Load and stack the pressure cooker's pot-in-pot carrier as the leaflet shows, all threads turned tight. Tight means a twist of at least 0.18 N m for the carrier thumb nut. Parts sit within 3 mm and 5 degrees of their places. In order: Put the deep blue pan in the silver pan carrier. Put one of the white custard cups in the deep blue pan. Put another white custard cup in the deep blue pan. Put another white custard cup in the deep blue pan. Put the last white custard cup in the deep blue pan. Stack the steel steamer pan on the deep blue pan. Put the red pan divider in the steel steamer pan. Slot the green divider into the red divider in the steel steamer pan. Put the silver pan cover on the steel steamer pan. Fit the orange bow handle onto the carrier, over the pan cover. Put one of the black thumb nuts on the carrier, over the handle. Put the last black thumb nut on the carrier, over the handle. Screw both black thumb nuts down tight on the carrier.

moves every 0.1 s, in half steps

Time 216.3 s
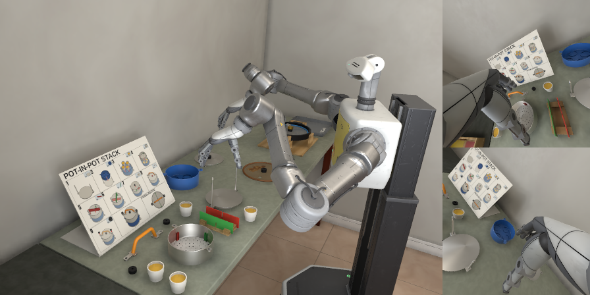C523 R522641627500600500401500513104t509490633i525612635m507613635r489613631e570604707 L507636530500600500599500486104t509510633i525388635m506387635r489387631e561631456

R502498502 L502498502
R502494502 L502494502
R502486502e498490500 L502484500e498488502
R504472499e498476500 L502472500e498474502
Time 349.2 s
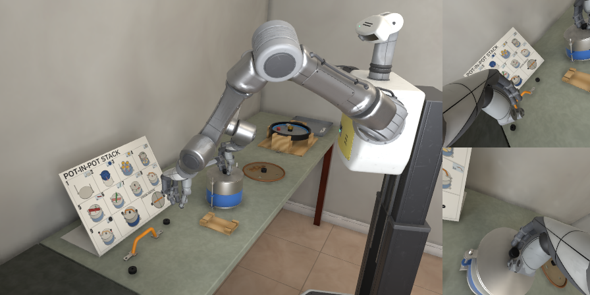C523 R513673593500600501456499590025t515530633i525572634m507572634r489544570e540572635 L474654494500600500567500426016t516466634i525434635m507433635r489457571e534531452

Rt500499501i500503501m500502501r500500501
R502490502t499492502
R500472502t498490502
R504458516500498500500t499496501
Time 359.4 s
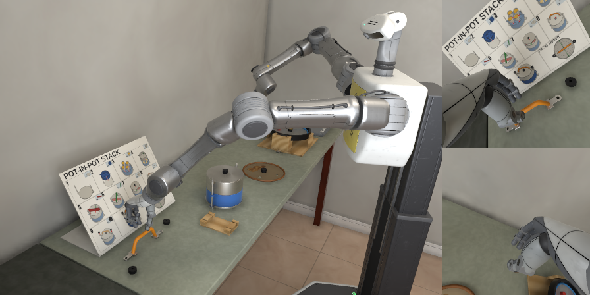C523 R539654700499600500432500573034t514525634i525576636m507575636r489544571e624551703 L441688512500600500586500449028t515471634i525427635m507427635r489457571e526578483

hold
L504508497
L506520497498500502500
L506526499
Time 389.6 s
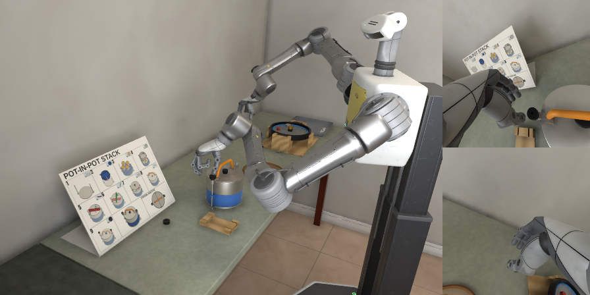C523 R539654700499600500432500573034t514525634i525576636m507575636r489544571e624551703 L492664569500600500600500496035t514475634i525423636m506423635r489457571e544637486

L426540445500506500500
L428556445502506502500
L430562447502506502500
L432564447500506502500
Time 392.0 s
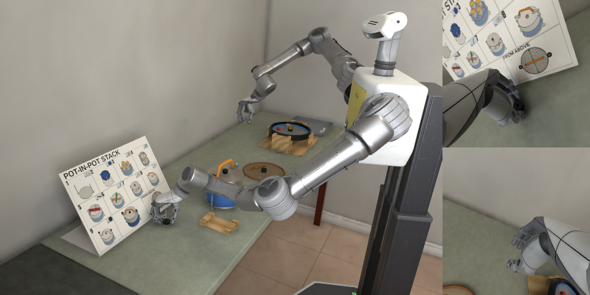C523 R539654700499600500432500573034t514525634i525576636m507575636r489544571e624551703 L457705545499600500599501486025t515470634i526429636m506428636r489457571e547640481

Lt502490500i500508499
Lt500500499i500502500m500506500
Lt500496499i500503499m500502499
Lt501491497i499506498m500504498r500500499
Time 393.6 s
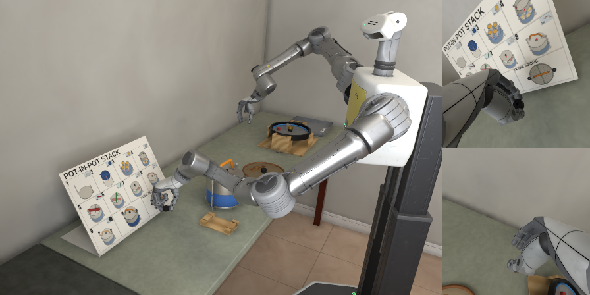C523 R539654700499600500432500573034t514525634i525576636m507575636r489544571e624551703 L458688545499600500599501486018t516467634i526433636m507433635r489455561e544634476

L520398515t501485496e478462489
L530402526500504498500t501485496
L542412539500506498500t501485496
L553424551500506498500t501485496
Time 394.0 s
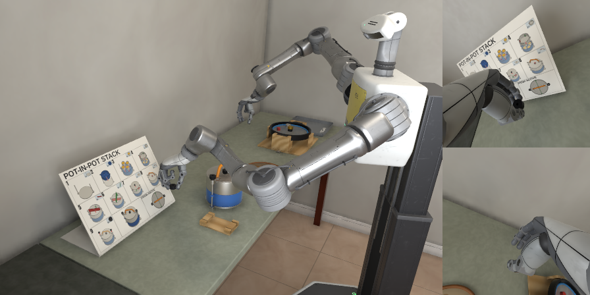C523 R539654700499600500432500573034t514525634i525576636m507575636r489544571e624551703 L465668552499600500599501484018t516467634i526433636m507433635r489453560e541628473

L565442560500508498500t501485496
L572456567500508500500t501485496
L576470571500508500500t501485496e493500535
L576480573500510498500t501485496
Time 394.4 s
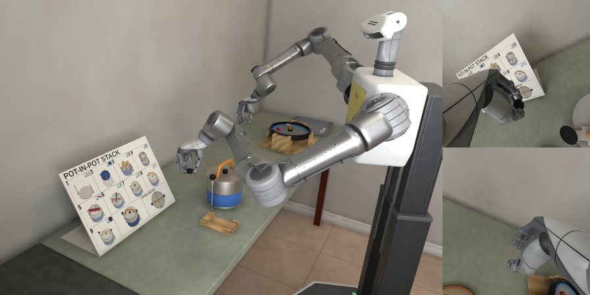C523 R539654700499600500432500573034t514525634i525576636m507575636r489544571e624551703 L480660567499600500598501478018t516467634i526433636m507433635r489453560e539627479

L576484573500510498500t501485496
L576484573500508498500t501485496
L578486572500508498500t501485496
L578486572500510500500t501485496e497504555
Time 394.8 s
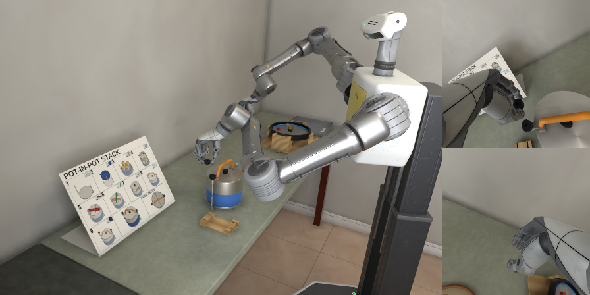C523 R539654700499600500432500573034t514525634i525576636m507575636r489544571e624551703 L496657583499600500596500472018t516467634i526433636m507433635r489453560e539629489

L578486572502510500500t501485496e498502559
L576488571502508498500t501485496e502504562
L576490571500510498500t501485496m500506498e505504568
L576496573500510500500t501485496e505500568
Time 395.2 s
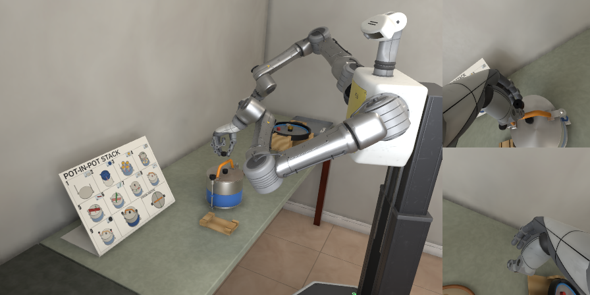C523 R539654700499600500432500573034t514525634i525576636m507575636r489544571e624551703 L513655599500600500594500465018t516467634i526433636m507433635r489453560e539630502

L574508569500508500500t501485496e498484559
L567524560500508500500t501485495e500486548
L548534542t501485495
L525538521t501485495
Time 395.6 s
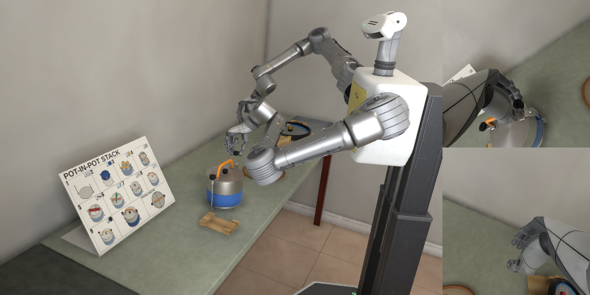C523 R539654700499600500432500573034t514525634i525576636m507575636r489544571e624551703 L525661610499600499592500461018t516467634i526433636m507433635r489453560e540629513

L511528505502502498500t501485496
L504512499t501486496
Lt501486496
L502498498t501485496
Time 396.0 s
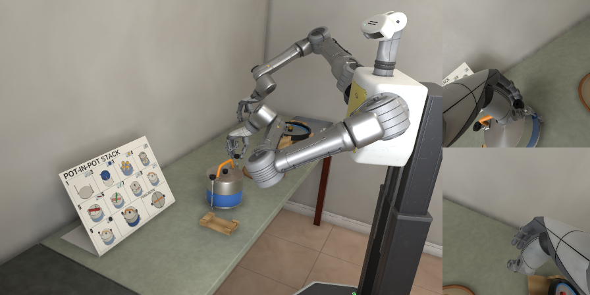C523 R539654700499600500432500573034t514525634i525576636m507575636r489544571e624551703 L525664611500600500592500460018t516467634i526433636m507433635r489453560e542631513

Lt501485496
Lt501485496
Lt501485496
L501498496t501485496
Lt501485496
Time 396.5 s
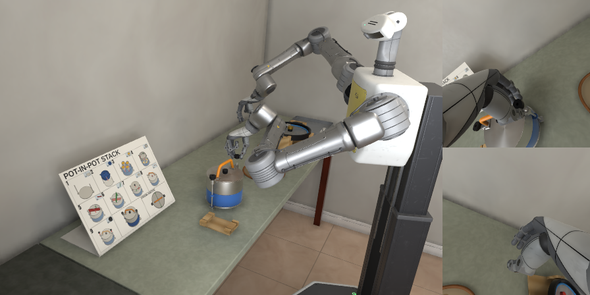C523 R539654700499600500432500573034t514525634i525576636m507575636r489544571e624551703 L525664611500600500592500460018t516467634i526433636m507433635r489453560e542631513

Lt501485496
Lt501486496
Lt501486496
Lt501485496
L502508498500500502500t501485496
L504518497t501486496
L504520497t501486496
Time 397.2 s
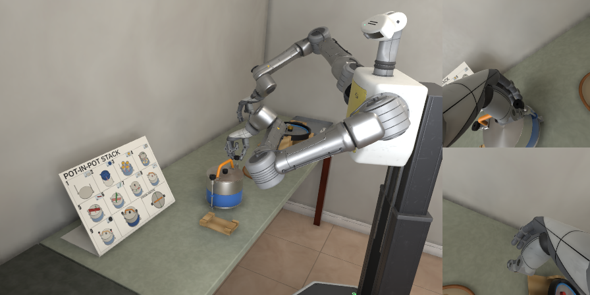C523 R539654700499600500432500573034t514525634i525576636m507575636r489544571e624551703 L525666611500600500592500460018t516467634i526433636m507433635r489453560e542632512

L502518498t501486496
L502514498t501485496
L502510498t501485496
L502506498t501486496
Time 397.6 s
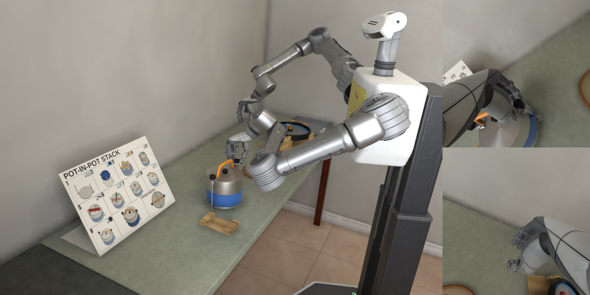C523 R539654700499600500432500573034t514525634i525576636m507575636r489544571e624551703 L525669611500600500592500460018t516467634i526433636m507433635r489453560e543634512

L502506498t501485496
L502504498t501485496
Lt501485496
Lt501485496
Lt501485496
Lt501489497i499507498m500504498
Lt500496499i500502499m500501499
Lt500501500i500499500m500499500
hold
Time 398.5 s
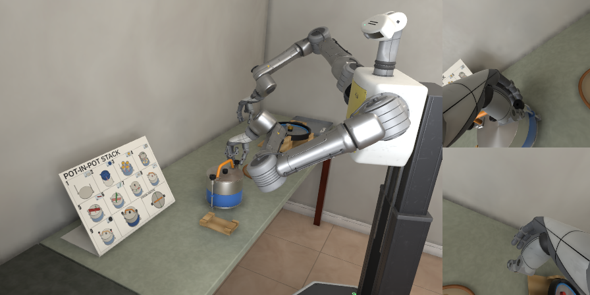C523 R539654700499600500432500573034t514525634i525576636m507575636r489544571e624551703 L525671611500600500592500460021t515469635i526432636m507432635r489453560e544635512

Li500499500m500499500
Lt500501500i500499500m500499500
Lt500503500i500497500m500497500
Lt499506499i499493500m500493500r500501503
Lr500503506
Lt500502500r500503507
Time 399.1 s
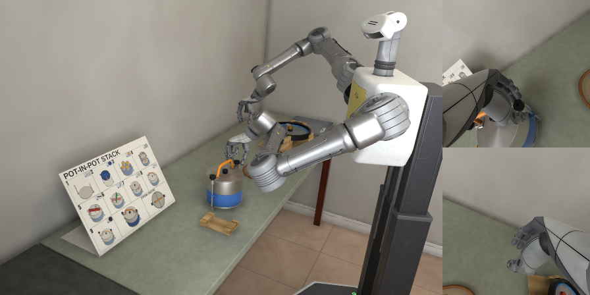C523 R539654700499600500432500573034t514525634i525576636m507575636r489544571e624551703 L525671611500600500592500460032t514475634i525426636m507426635r489455563e544634512

Lr500502507
Lt500499500
Lt500499500r500500503
hold
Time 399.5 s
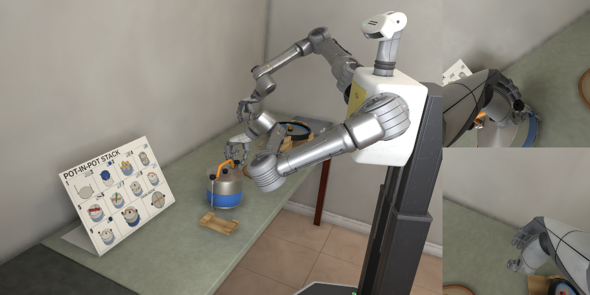C523 R539654700499600500432500573034t514525634i525576636m507575636r489544571e624551703 L525671611500600500592500460033t515474634i525425636m507425635r489457571e544634512

Lr500500501
R501498494m500501500 L502496498t500501500i500499500m500499500
R498498468498492500500 L502480498
R494500438498484500500 L501460494500498500500e487478506
R491500414498478500500 L491442481500490500500e480468501
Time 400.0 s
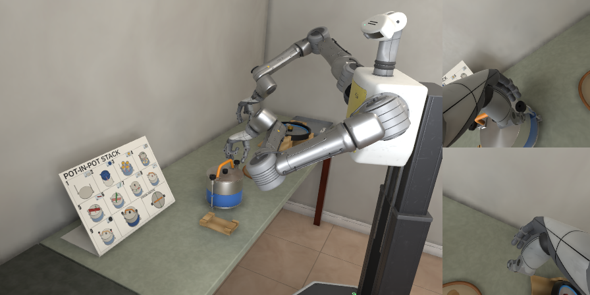C523 R538654694499600499428500569034t514525634i525576636m507576636r489544571e622551703 L525667611500600500592500461035t514475634i525424636m507424635r489457571e542633512

R486500399496474501500 L479432466502480502500e468450488
R486502393494474501500 L465440446506468501500e472460473
R486502393494474501500 L454456429508458501500e487486465
R486502393496474501500 L449474418508454501500e499508462
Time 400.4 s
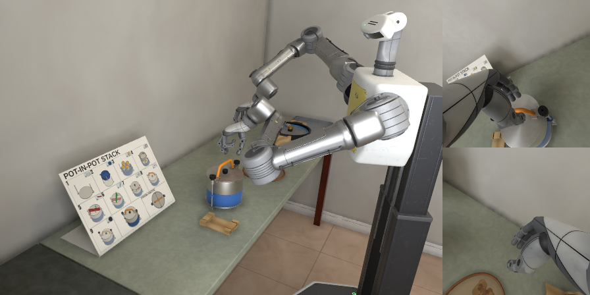C523 R535655672500600496416502554035t514525634i525576636m507576636r489544571e613551701 L518655600498600504598502482035t514475634i525424636m507424635r489457571e538626507

R486502393494472501500 L446484414508450501500e503514461
R488504393494472503500 L446496414508450499500e507518463
R488504395494474503500 L447506418508450499500e511520464
R486502395494474503500 L452524426508454499500e514524466
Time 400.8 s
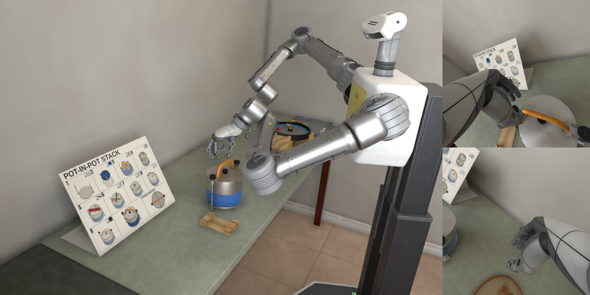C523 R531656649499600493407502536035t514525634i525576636m507576636r489544571e600551696 L506653583497599510598502518035t514475634i525424636m507424635r489457571e539630498

R486502393494472503500 L461542435506462499500
R486504393494472503500 L476548457504476499500
R488506395494474503500e428512457 L491540481
R488512399494474503500 L501524496
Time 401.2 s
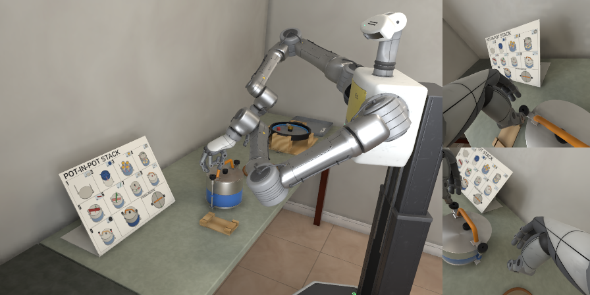C523 R527657626500599489401502517035t514525634i525576636m507576636r489544571e585553689 L500662574495599513593500536035t514475634i525424636m507424635r489457571e543635492

R489518405496476503500
R493524432496482503500 L502498500500498500500
R497528460496490503500
R500518484
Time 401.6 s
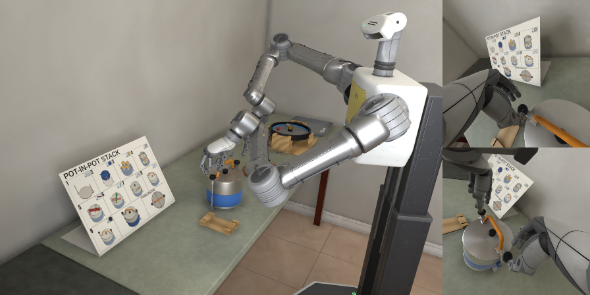C523 R525663611500599486400501503035t514525634i525576636m507576636r489544571e574559682 L500663574495599513593500537035t514475634i525424636m507424635r489457571e543636493

hold
hold
hold
hold
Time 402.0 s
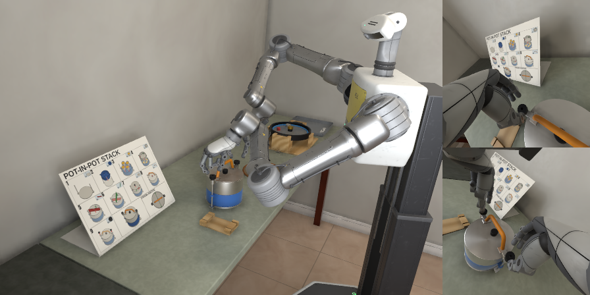C523 R525663611500599486400500503035t514525634i525576636m507576636r489544571e574560682 L500663574495599513593500537035t514475634i525424636m507424635r489457571e543636493

hold
R502498498
R501498496
hold
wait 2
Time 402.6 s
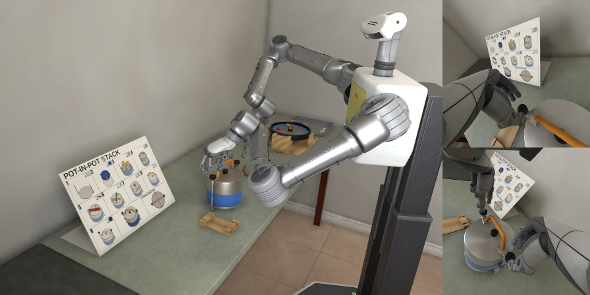C523 R525663611500599486400500503035t514525634i525576636m507576636r489544571e574560682 L500663574495599513593500537035t514475634i525424636m507424635r489457571e543636493

R502514498t500501500i500499500m500499500 L501516496t500499500i500501500m500501500
R502530500502498502500 L501532496500502502500
R502534500 L501536496
R502530498t500502500i500497500m500498500 L502530498t500498500i500503500m500501500
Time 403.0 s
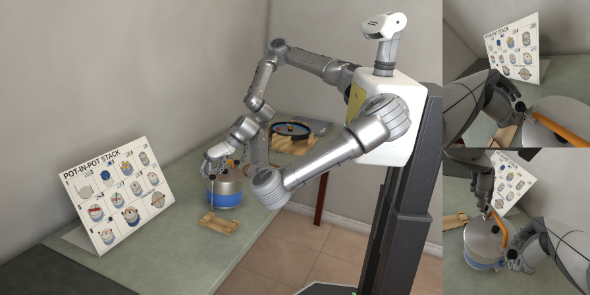C523 R525669611500599487400500502033t515526634i525575636m507575636r489544571e572564682 L500669574495599513593500536033t514474634i525425636m507425635r489457571e544638492

R502516498t501506500i500494500m500495500 L502516498t501495500i500506500m500505500
R502504498500502500500t501509500i500491500m500491500 L504504497t501492500i500509500m500508500
Rt502510500m500490500 Lt502490500m500510500
R502498498500508500500t500499500i500493500m500494500e491500493 L502498498500510500500t500501500i500507500m500505500e492490489
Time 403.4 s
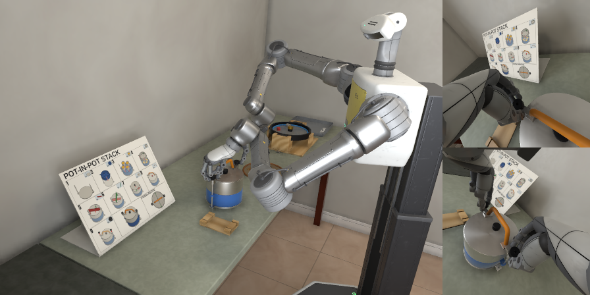C523 R525671611500599486400500503020t515531635i526568636m507568636r489544571e572566681 L500671574495599513593500536021t515469635i525432636m507432636r489457571e545639492

R502498498500540500500t501505499i500497499m500498499e477518481 L498498498500548500500t500499499i500503499m500501499e487472445
R503500496500574500500t501511497i499494498m499496497r500500498 L498500498500590498500t501492498i499505498m500502498r500500499
R505500493502594500500t502519494i499494497m499494496r500500497 L499498496502608498500t502485496i499506498m500505498r500500497e486444395
R503498494502602500500t502520494i499493497m500493497r500500497 L499496496502612500500t502481495i499508498m499506498
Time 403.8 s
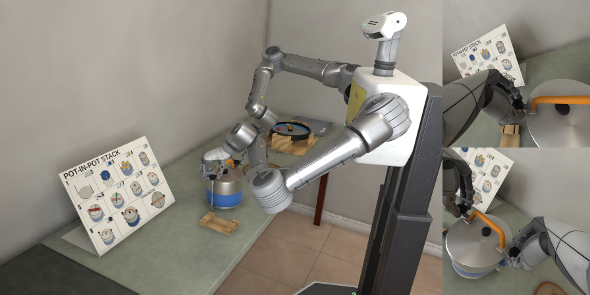C523 R525671611494599488412500547019t515531635i526566636m506567635r489544569e565573675 L500671574503599512598500482019t515468634i526433636m507433635r489457570e542631476

R503498494502606500500t502519494i498492497r500500497 L499498496502608500500t502483495i499509497r500500497
R501498496502610502500t502518495m500492497r500500497e448554428 L500498498504604499500t501484496m500507498r500500497
R501498494502614500500t502518495r500500497e454544427 L498498498504600497500t501485496i498510497r500500497
R501498494502608500500t501513497i499494499m499494498e458512427 L498496498502592498500t501489497i499507498m500505498
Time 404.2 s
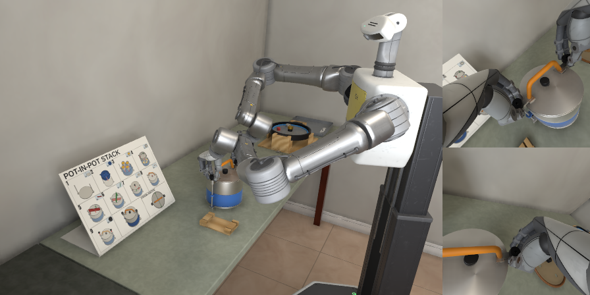C523 R525671611487599496474500597018t516532634i526566635m507567635r489544566e554584661 L500672574511599507557499418018t516467634i526433636m507433635r489457566e536614465

R501498496502568500500t500504499i500498499m500498499r500500501e471486449 L500496500502556500500t500496499i499503499m499502499r500500501
Rt500499500i500500499m501500500r500500502 Lt500500499i500499500m499500500r500500502
Ri500501500m501501500 L502496498t500500499m500499500
R502498498500492500500t500499500 L502496498500494500500t500501500m500499500
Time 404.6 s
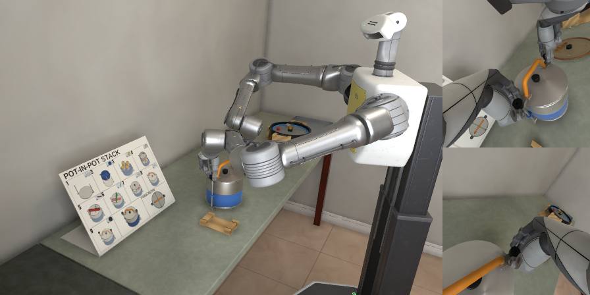C523 R525671610487599501503499600021t515531635i526568635m507569636r489544567e551582655 L499671574513599505535500406021t516468634i526431636m506431636r489457567e534606467

R500498500500454500500t500499500i500501500m500500499 L502498498500462500500i500500499m500499499
R500498502500414500500t500497500i500502500m500502500 L504500497500428500500t500503500i500498499m500497499
R502496502500394500500t499495500i500506500m500505500r500500501 L508498497500408500500t499504500i499494499m500495500r500500501
R504496501500392500500m500506500r500500503 L508498499500400500500i499494499r500500503
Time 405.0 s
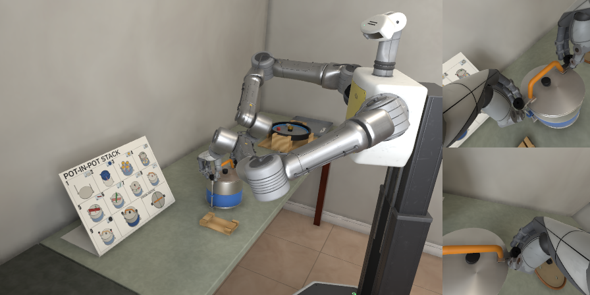C523 R525671610488599494452499588027t515528635i526571636m507572636r489544567e554575660 L499671573510599510572499431027t515471634i526428635m506428635r489457567e538617465

R503498504498394500500t500499500m499503500r500500503 L504500503500396502500i499496500r500500503
R501498506498396500500r500500503e553450564 L504500503500390502500i500500501r500500503
R501498504498400500500m500499500 L504498503498386502500
R500498502498408500500t501503500i500497500m500498500 L506498503498388502500t500499500i500501500m501501500e512550617
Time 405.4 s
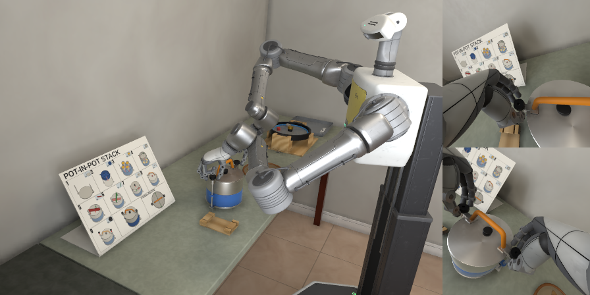C523 R525671610496599488404500529031t515527635i526574636m507575636r489544571e564564673 L499671574500599515600499504031t515473634i526425636m506426635r489457571e543633480

R502498502498440500500t501506500i500494500m500495500 L506498501498426502500t501495500i500503499m501504500
Rt502509500i500491500m500492500 Lt501492500i500506499m500508500
R500496498t501505500m500490500 L502500498t502490500i500509500m500510500
R499496496500506500500t500500499m500494500 L501500496498506500500t500502500i500511500m500505500
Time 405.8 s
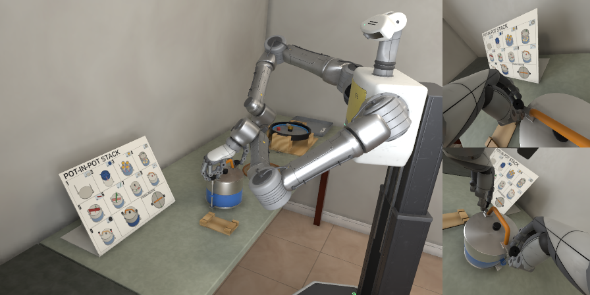C523 R525671611500599486400500503020t515531635i526567636m507568636r489544571e569560677 L500671574495599513593500536021t515468635i526431635m507432636r489457571e544637490

R500498498500536500500t501506499i499496499m500499499 L500500498498544500500t500497499i500498500m500501499
R504500497500572500500t502513496i499495498m500497497r500500498e463536467 L498500498500586498500t501490497i499499499m500503498r500500498
R505498493500594500500t502520495i498493498m500495497r500500497 L499500496500608498500t502483495i499501498m499505497r500500497e486444395
R503498494502602500500t502520494i498492497m500494497r500500497 L499498496502612500500t502483495i499504498m500506497r500500497
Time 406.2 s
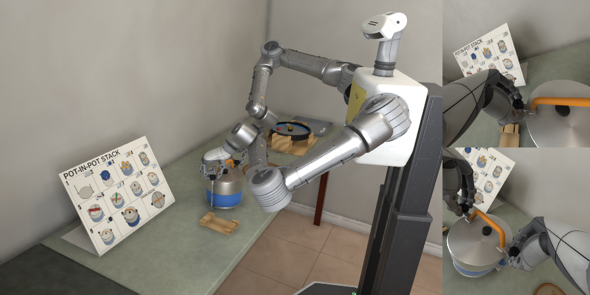C523 R525671611494599487411500545018t516532634i526566636m507567635r489544569e562566671 L500671574502599512599500484019t516468634i525431635m507433635r489457569e541630476

R501498494502606500500t502518495m500493497r500500497 L500498498504610499500t501484496i499505499m500507498r500500497
R501498496502610500500t502518495r500500497 L498496500504606499500t501486496i499506499m500507498r500500497e473412451
R499498494502612500500t502518494r500500497 L500496500502600498500t501486496r500500497
R499498494502610500500t501515496i499493498m500494498 L500498500502592498500t501488497i499505499
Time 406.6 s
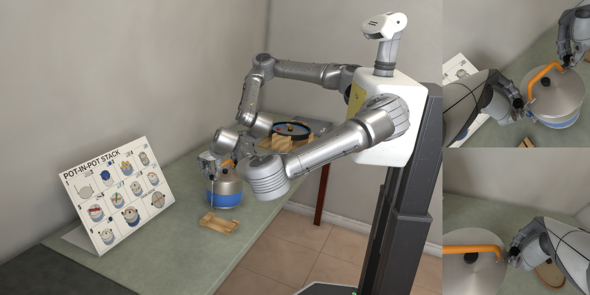C523 R525671611487599496471500596017t516533635i526566636m507567635r489544565e553578659 L500671574511599507559499419018t516466634i525431635m507433635r489457566e536612465

R501498496500574500500t500506498i500497499m500497499r500501500 L500496502504562499500t500495499i500502499m500503499r500499500
R501498496500530502500t500499500i500499500m500499500r500500502 Lt500501500i500500499m500499500r500500502
Rt500499500i499500500m500500499 Li500499500
Rt500499500i499501500m500501500 Li500499500m500499500
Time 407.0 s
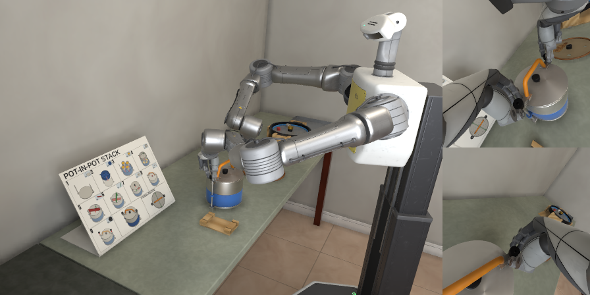C523 R525671611486599501503500600020t515532635i526568636m507568636r489544566e551583655 L499671574512599505535500406021t515468634i526430635m507432635r489456567e533604467

R500498498t500499500 Lt500501500i500499500m500499500
Rt500497500i500502499m500501499 Lt500502500i500498500m500497500
Rt499495500i500506499m500505499r500500501 Lt499503500i500497500m500496500
Ri500507500m500507500r500500503
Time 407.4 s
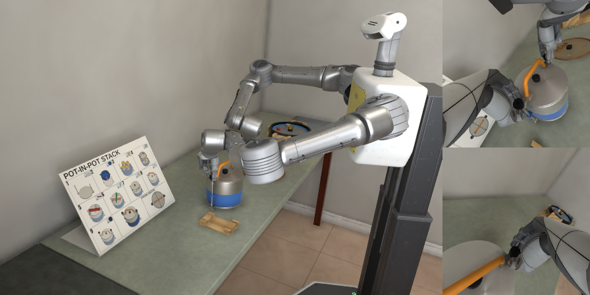C523 R525671610486599501503500600026t515529634i526571635m507571635r489544567e551583655 L499671574513599505535500406026t515470634i526428635m507429636r489457567e533604467

Rt500498500i500504500r500500503 Lt500502500m500497500r500500502
Rm500501501r500500503 L504500501r500500503
Ri500499500 Lt500501500r500500503
Rm500498500 Lt500501500r500500502
